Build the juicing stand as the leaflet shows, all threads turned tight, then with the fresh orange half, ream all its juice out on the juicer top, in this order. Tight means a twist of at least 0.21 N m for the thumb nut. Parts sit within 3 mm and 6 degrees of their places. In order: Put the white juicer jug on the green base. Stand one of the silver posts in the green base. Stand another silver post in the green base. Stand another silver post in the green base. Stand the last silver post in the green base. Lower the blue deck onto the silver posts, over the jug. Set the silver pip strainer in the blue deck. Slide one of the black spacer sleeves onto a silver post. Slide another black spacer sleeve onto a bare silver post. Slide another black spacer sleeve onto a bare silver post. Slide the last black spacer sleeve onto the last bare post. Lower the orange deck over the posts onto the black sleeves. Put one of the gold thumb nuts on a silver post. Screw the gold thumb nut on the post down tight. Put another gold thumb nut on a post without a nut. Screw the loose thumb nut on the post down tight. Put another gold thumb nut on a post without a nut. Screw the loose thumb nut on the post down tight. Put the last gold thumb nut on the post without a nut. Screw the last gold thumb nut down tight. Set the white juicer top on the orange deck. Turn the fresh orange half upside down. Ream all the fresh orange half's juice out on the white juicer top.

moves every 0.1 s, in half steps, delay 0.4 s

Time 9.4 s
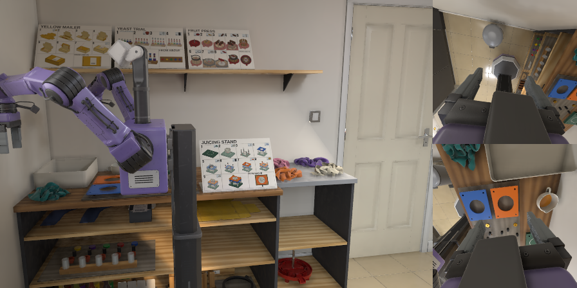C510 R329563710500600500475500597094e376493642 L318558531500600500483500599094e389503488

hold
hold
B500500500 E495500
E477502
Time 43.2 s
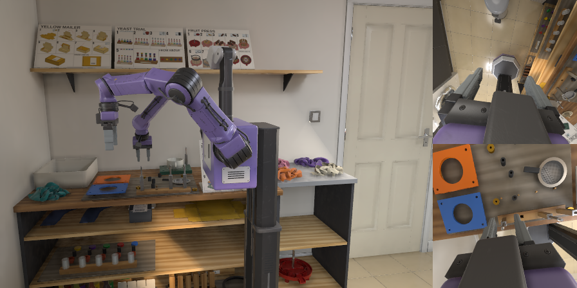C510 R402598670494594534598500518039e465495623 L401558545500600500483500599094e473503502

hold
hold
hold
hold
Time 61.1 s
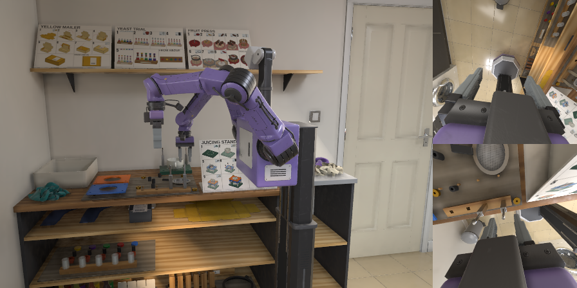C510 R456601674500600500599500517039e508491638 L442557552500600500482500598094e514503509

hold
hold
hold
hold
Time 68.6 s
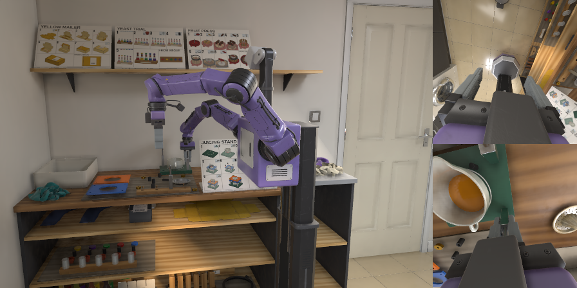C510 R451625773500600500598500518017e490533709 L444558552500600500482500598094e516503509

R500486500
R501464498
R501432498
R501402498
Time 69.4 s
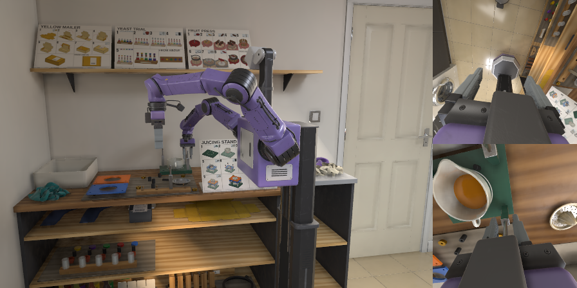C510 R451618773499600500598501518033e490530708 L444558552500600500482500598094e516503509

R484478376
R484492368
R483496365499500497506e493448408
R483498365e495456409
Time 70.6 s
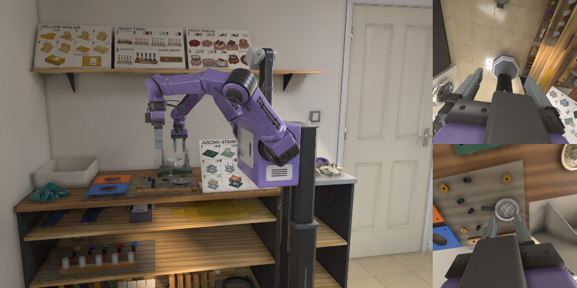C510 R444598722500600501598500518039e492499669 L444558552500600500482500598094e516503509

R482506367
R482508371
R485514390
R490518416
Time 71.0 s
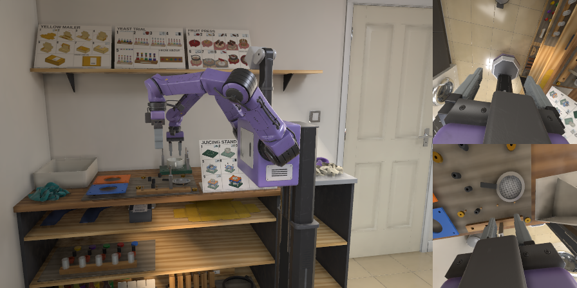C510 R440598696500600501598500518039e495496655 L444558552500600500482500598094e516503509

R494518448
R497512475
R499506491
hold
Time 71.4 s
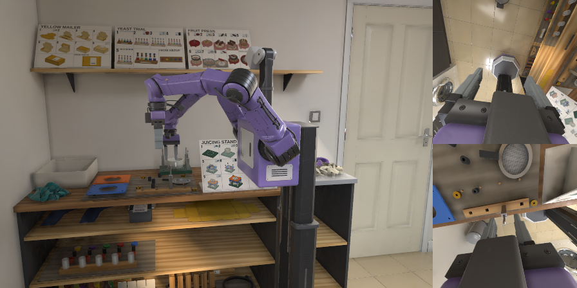C510 R437599675500600501598500518039e497496642 L444558552500600500482500598094e516503509

hold
hold
hold
hold
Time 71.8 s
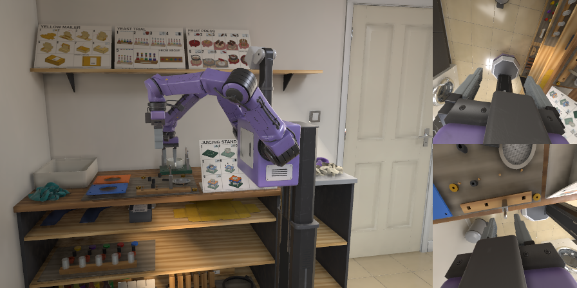C510 R436601670500600500598500518039e497497639 L444558552500600500482500598094e516503509

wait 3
R500522500500502500500
R500544500
R502570501
R501582503499500502500e456530508
R502580501e458530508
R502568501
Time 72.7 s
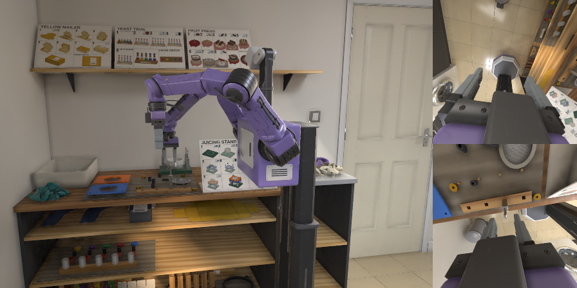C510 R436601670500600500598500518039e497497640 L444558552500600500482500598094e516503509

R501554498
R500544500
R500528500
hold
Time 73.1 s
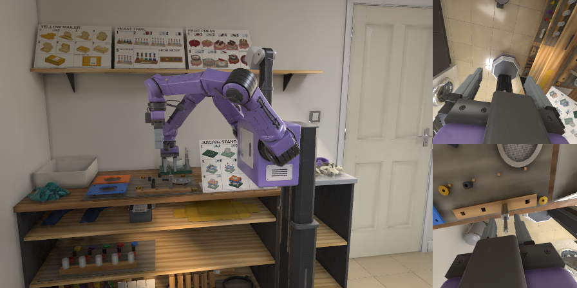C510 R437615670500600500599500517039e489502641 L444558552500600500482500598094e516503509

hold
hold
hold
hold
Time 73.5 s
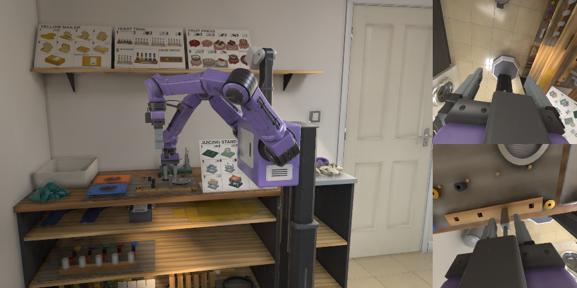C510 R437624670500600500599500517039e485505643 L444558552500600500482500598094e516503509

R500500500500500500460
hold
hold
hold
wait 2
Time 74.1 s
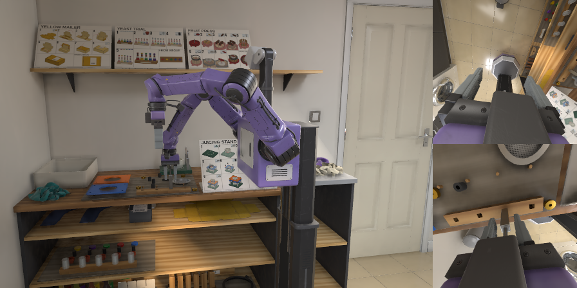C510 R437624670500600500599500517039e484506643 L444558552500600500482500598094e516503509

R500488500
R500466500
R504442510
R514426530
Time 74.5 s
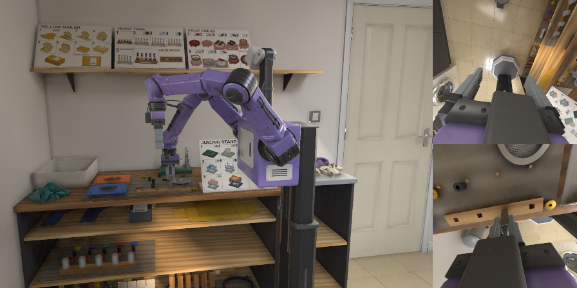C510 R437624670500600500599500517018e484506643 L444558552500600500482500598094e516503509

R526422558
R536428586
R544438607
R545444614
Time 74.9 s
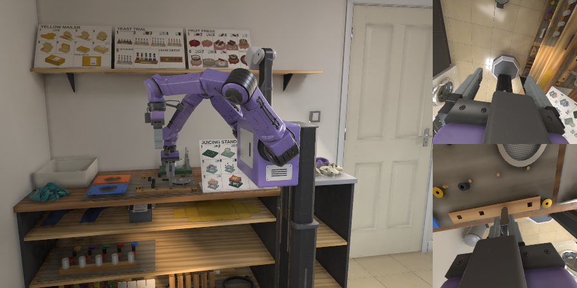C510 R437618671500600500598500517018e487503642 L443558552500600500482500598094e516503509

R547446615
R547448615
R548454618
R551462621e513494553
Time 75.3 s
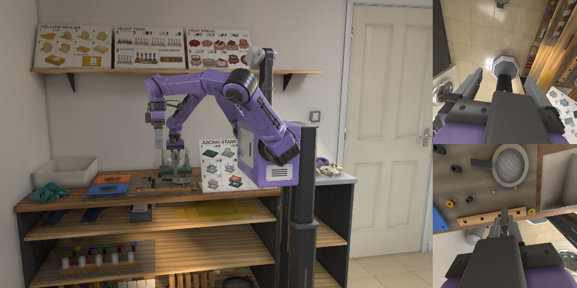C510 R443606686499600499599501517018e495497648 L444558552500600500482500598094e516503509

R552478624e506502559
R552492626e492512560
R550512625e482522564
R549528620
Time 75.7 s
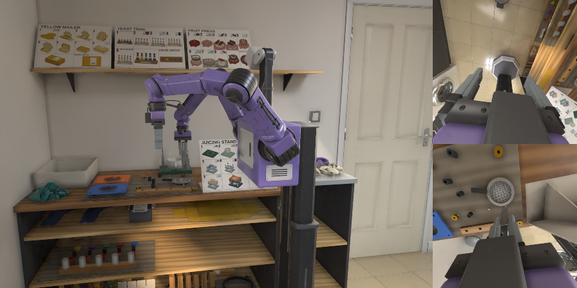C510 R451597706499600499599501517018e500493658 L444558552500600500482500598094e516503509

R548542618
R547554615
R545562610
R543564605
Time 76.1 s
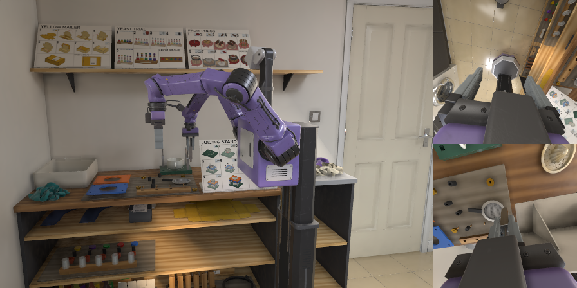C510 R459596726499600499599501517018e500495668 L444558552500600500482500598094e516503509

R537558589
R527546570
R518530544
R510514522
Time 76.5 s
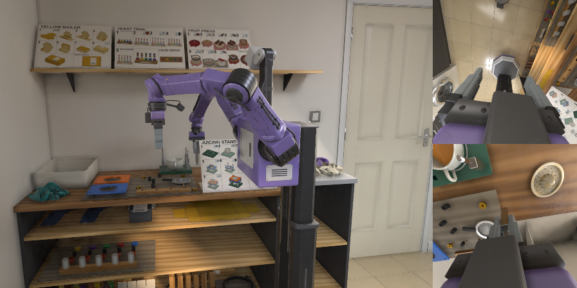C510 R469606748500600499599501517018e498501685 L444558552500600500482500598094e516503509

hold
hold
R500498500
hold
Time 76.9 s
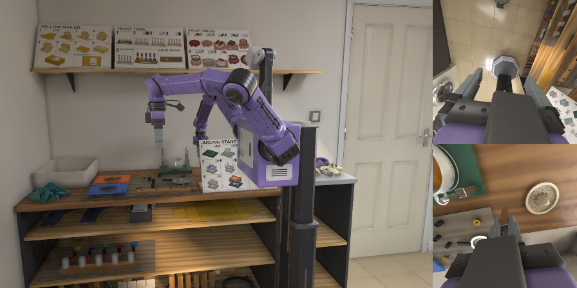C510 R473614759500600499599501517018e498509696 L444558552500600500482500598094e516503509

B503500500
B512500500
B526500500
B539500500
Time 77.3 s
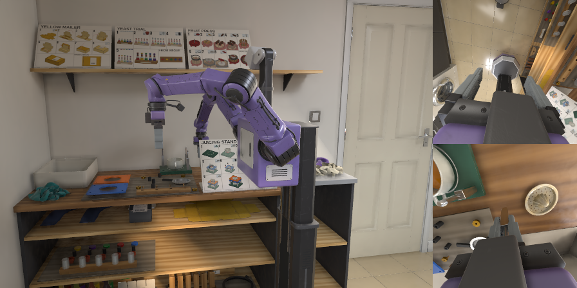C510 R473614760500600500599500517018e498509697 L444558552500600500482500598094e516503509

B550500500
B558500500
B563500499
B564500499
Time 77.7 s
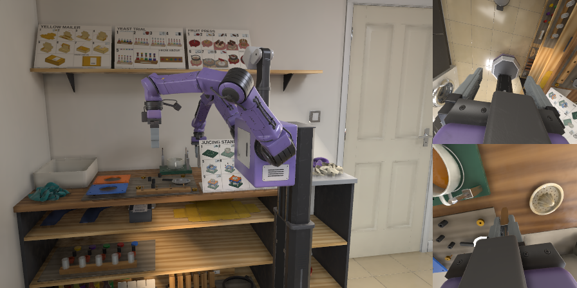C510 R470614760499600500598501517018e493510696 L440557551499600500482500598094e511503508

B561500500
B556500500
B548500500
B537500500
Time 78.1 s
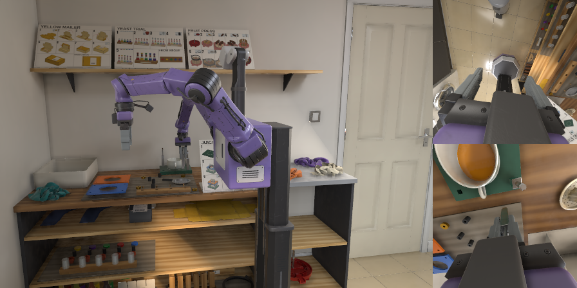C510 R442615754500600500599500517018e470510692 L412558546500600500482500598094e488503504

B523500500
B510500500
hold
hold
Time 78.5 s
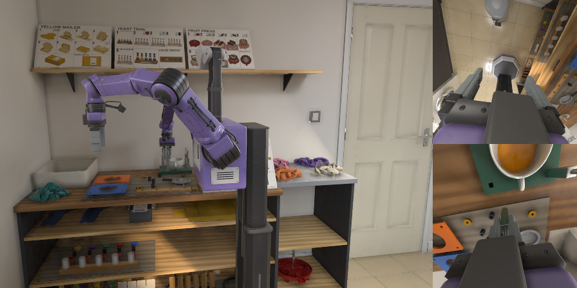C510 R419615750500600500599500517018e446510688 L389558542500600500482500598094e464503500

hold
hold
hold
hold
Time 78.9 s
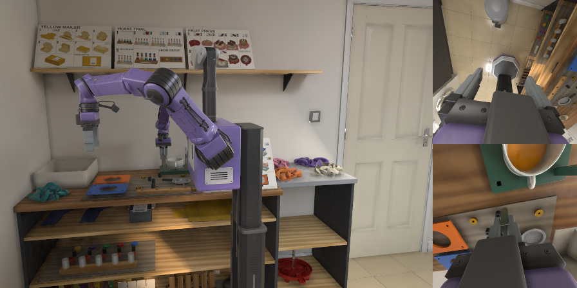C510 R415615749500600500599500517018e440510686 L385558541500600500482500598094e458503498

hold
hold
hold
hold
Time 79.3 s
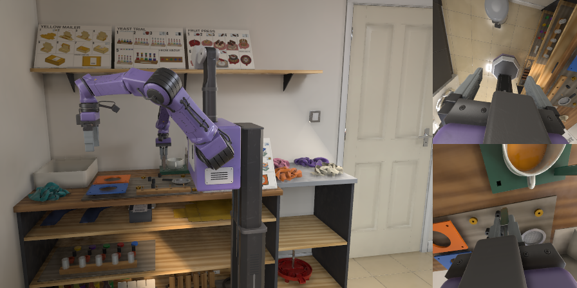C510 R415615749500600500599500517018e440510686 L385558541500600500482500598094e458503498

R493498521
R488498545
R480500574
R476502588
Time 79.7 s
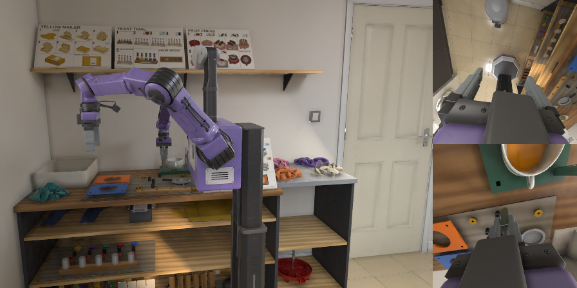C510 R416615749500600500599500517018e440510686 L386558541500600500482500598094e458503498

R477502581
R482500564503498499500
R489498537
hold
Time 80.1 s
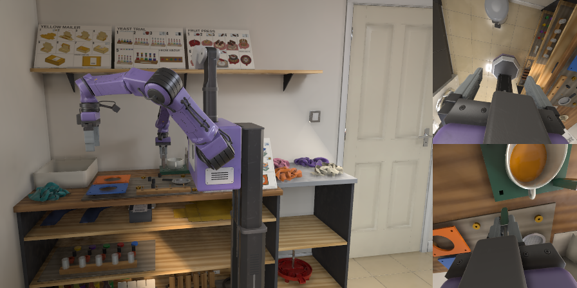C510 R413614758500600499599500517018e440514691 L386558541500600500482500598094e458503498

hold
hold
hold
hold
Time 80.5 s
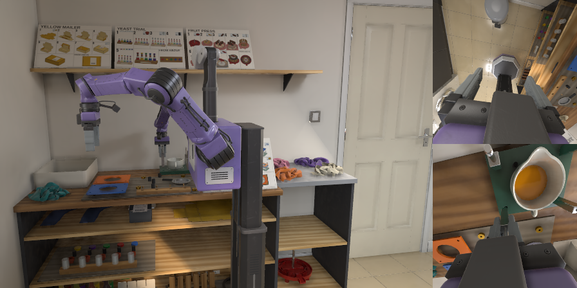C510 R410615769501600500598499518018e440524698 L386558541500600500482500598094e458503498

hold
hold
hold
hold
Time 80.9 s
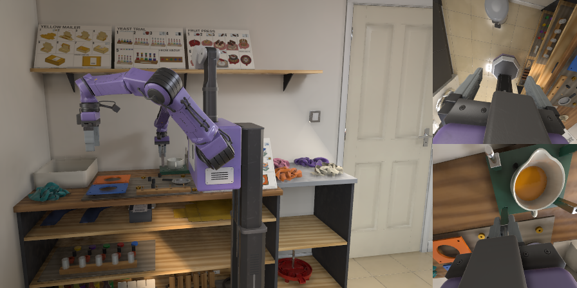C510 R410615769500600500598499518018e439524698 L386558541500600500482500598094e458503498

R504512491
R507526483
R507536483
R504536491
R502534496
R501530498
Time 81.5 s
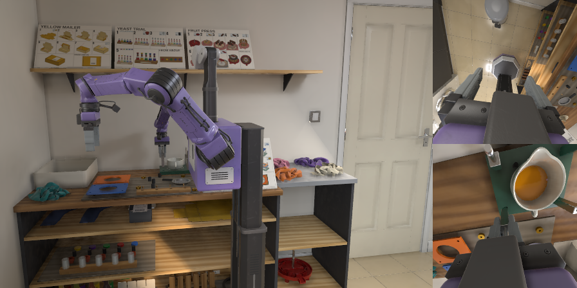C510 R411616768500600500598500518018e439524698 L386558541500600500482500598094e458503498

R501518498
hold
R501500498
hold
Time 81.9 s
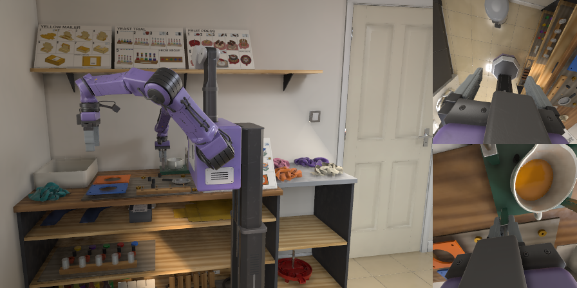C510 R411622766501600500598499518018e439525699 L386558541500600500482500598094e458503498

hold
R500502500499500502516
hold
hold
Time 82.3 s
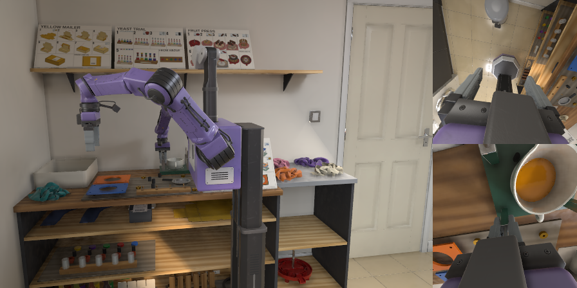C510 R411625766500600501598500518018e438527699 L386558541500600500482500598094e458503498

hold
R501494498
R500474500
R500448500
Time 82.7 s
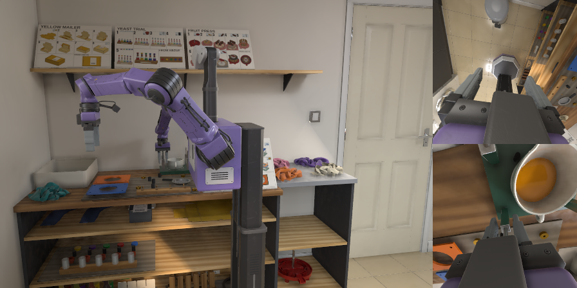C510 R411625766500600500598500518034e439527700 L386558541500600500482500598094e458503498

R500414500
R499392493
R489388474
R479406446499500497507
R464446416
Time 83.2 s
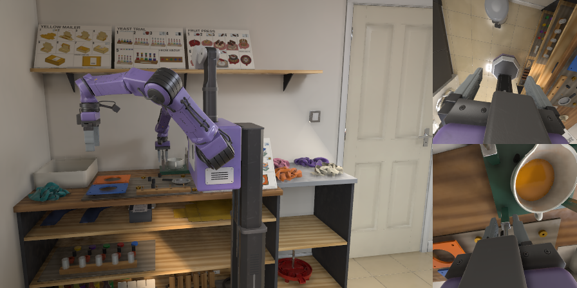C510 R411623766499600500598501518034e439525699 L386558541500600500482500598094e458503498

R453486394
R448516381
R449528379500500500508
R449532379
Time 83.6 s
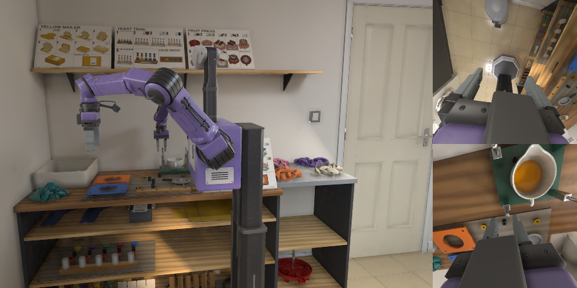C510 R410603763499600501598501518041e440514692 L386558541500600500482500598094e458503498

R450534380
R450536380497502501500
R450536380497500501508
R448536381
